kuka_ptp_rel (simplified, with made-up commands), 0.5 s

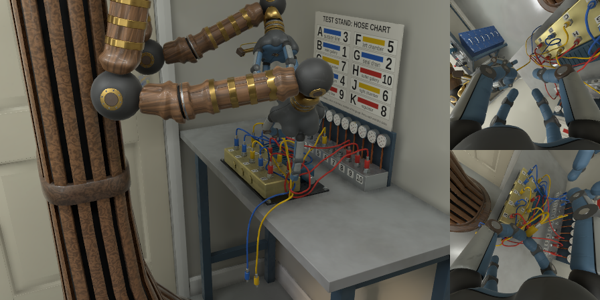R joints 12 -21 13 120 50 -102 1, 392 -198 1051, 19 68 -71, 96 -26 0, 0, tips 0 -9 162, 116 0 177, 0 9 161, -116 0 177. L joints -17 2 -1 114 44 -112 -51, 441 -62 1136, -25 -60 -76, -12 80 -59, 52, tips 0 36 179, 36 0 179, 0 -36 179, -36 0 179. Torso joints 678. Camera -202 -1204 1485, 35 86 -38, 92 -39 -3

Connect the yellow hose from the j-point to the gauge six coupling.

R: PTP_REL {A1 0.00, A2 0.06, A3 -0.01, A4 0.11, A5 0.01, A6 -0.11, A7 0.14}
L: PTP_REL {A1 1.51, A2 -0.98, A3 1.91, A4 1.43, A5 8.18, A6 0.89, A7 12.73}
L: GRIP(51.7)
